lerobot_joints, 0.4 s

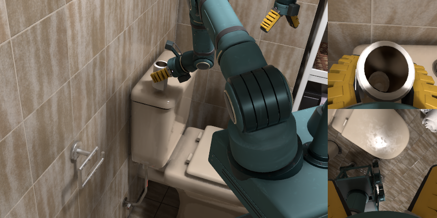R joints 4 33 -9 96 -20 49 1, 562 -308 577, 0 0 -100, 0 -100 0, 87. L joints -16 75 -4 85 -110 55 -36, 687 82 401, 65 48 -59, 59 -81 0, 48. Torso joints 135. Camera -467 669 1145, 72 -39 -57, -43 -90 7
{"right_j1.pos": 4.4, "right_j2.pos": 32.7, "right_j3.pos": -9.1, "right_j4.pos": 96.4, "right_j5.pos": -19.8, "right_j6.pos": 48.7, "right_j7.pos": 0.9, "right_grip.pos": 100, "left_j1.pos": -15.7, "left_j2.pos": 75.1, "left_j3.pos": -3.9, "left_j4.pos": 84.7, "left_j5.pos": -110.3, "left_j6.pos": 55.0, "left_j7.pos": -36.5, "left_grip.pos": 55, "t1.pos": 135.1}

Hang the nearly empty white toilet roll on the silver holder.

{"right_j1.pos": 4.3, "right_j2.pos": 32.6, "right_j3.pos": -9.1, "right_j4.pos": 96.4, "right_j5.pos": -19.8, "right_j6.pos": 48.8, "right_j7.pos": 0.9, "right_grip.pos": 100, "left_j1.pos": -16.1, "left_j2.pos": 72.2, "left_j3.pos": -2.6, "left_j4.pos": 87.1, "left_j5.pos": -109.5, "left_j6.pos": 56.2, "left_j7.pos": -37.6, "left_grip.pos": 51, "t1.pos": 134.5}
